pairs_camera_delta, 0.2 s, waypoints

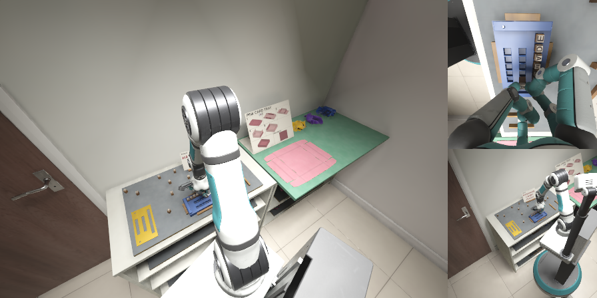R -111 231 883, 1 72 69, 38 -64 67, 29, tips 0 28 100, 25 -8 109, 8 8 146, -16 22 108, -10 -5 146. Base. Camera 854, 0 -74 -67

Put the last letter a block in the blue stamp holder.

position x=+0 y=+6 z=+6 rotation rx=+0.0 ry=-0.2 rz=-0.3 grip=-15 thumb thumb_x=+0 thumb_y=+0 thumb_z=+0 index index_x=+0 index_y=+1 index_z=+1 middle middle_x=-7 middle_y=-6 middle_z=-5 ring ring_x=+0 ring_y=+0 ring_z=+0 little little_x=+7 little_y=+4 little_z=-5 | base forward=+0 left=+0 turn_left=+0.0
